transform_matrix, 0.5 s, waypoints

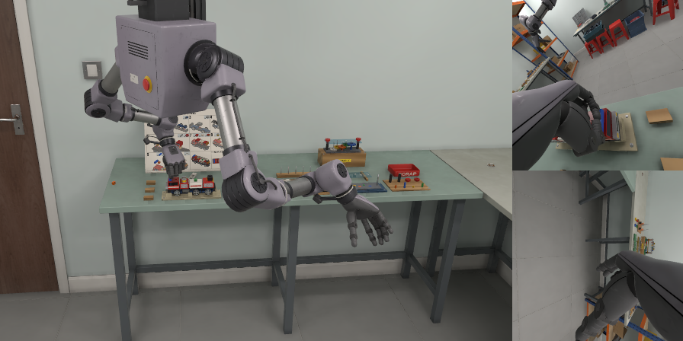R 322 -549 190, -23 -61 -76, 95 2 -30, 96, tips 15 -12 123, 26 105 124, 5 106 125, -16 106 122, -40 102 103. L 210 390 82, -1 1 -100, 12 99 0, 0, tips 16 -38 104, 21 -51 105, 5 -44 73, -11 -40 65, -27 -37 59. Base. Camera -716 -1314 934, 58 72 -39, 78 -62 2
right matrix: -0.196 0.953 -0.230 0.322 0.795 0.017 -0.606 -0.549 -0.574 -0.301 -0.761 0.190; gripper: 0.096; thumb: 0.015 -0.012 0.123; index: 0.026 0.105 0.124; middle: 0.005 0.106 0.125; ring: -0.016 0.106 0.122; little: -0.040 0.102 0.103
left matrix: -0.993 0.118 -0.007 0.210 0.118 0.993 0.005 0.390 0.007 0.004 -1.000 0.082; gripper: 0.000; thumb: 0.016 -0.038 0.104; index: 0.021 -0.051 0.105; middle: 0.005 -0.044 0.073; ring: -0.011 -0.040 0.065; little: -0.027 -0.037 0.059
base: 0.000 0.000 0.000

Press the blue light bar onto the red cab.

right matrix: -0.196 0.953 -0.230 0.321 0.794 0.017 -0.608 -0.551 -0.575 -0.302 -0.760 0.192
left matrix: -0.993 0.115 -0.001 0.209 0.115 0.993 0.004 0.389 0.002 0.004 -1.000 0.088; thumb: 0.015 -0.035 0.108; index: 0.022 -0.058 0.109; middle: 0.005 -0.044 0.074; ring: -0.011 -0.040 0.066
